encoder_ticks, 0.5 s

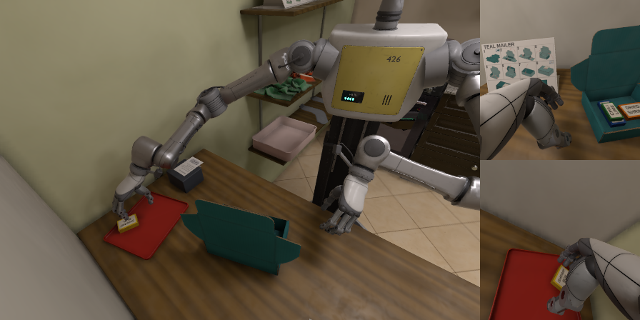R joints 22 63 -23 76 43 -55 44, 646 -674 965, 0 2 -100, 86 -51 -1, 76, tips 11 5 133, 25 97 135, 7 97 135, -11 98 131. L joints 48 30 -81 129 5 -92 124, 492 -54 1020, 11 -46 -88, -97 -23 0, 58, tips 13 -14 134, 25 -88 135, 7 -88 135, -11 -88 131. Torso joints 859. Base. Camera 964 -83 1599, -69 -35 -63, -40 91 -7
2294,2767,1784,2913,2537,1427,2545,76,11,5,133,25,97,135,7,97,135,-11,98,131,2596,2389,1125,3519,2108,1006,3463,58,13,-14,134,25,-88,135,7,-88,135,-11,-88,131,859,0,0,2048

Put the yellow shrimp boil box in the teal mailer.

2415,2713,1751,2671,2542,1475,2479,76,11,5,133,25,97,135,7,98,135,-11,98,131,2596,2389,1124,3521,2107,1004,3463,57,12,-14,134,25,-88,135,7,-88,135,-11,-89,131,859,0,0,2048
